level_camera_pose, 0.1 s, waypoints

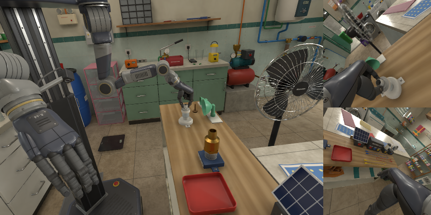R -200 257 255, 0 100 0, 83 0 -56, 96, tips 15 -12 123, 21 106 124, 4 106 125, -13 107 122, -28 104 102. L 106 395 815, -1 100 1, -100 -1 -7, 8, tips 15 -29 124, 16 -58 125, 7 -45 62, -10 -43 56, -22 -41 51. Base. Camera 501, -3 44 90, 100 7 0
R450564314500600500583500444096t500500500i500500500m500500500r500500500l500500500 L526599454499600501400499493008t500500500i500500500m500500500r500500500l500500500 B500500500

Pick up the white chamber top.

L526599453498600501404498527000t504471489i505526488
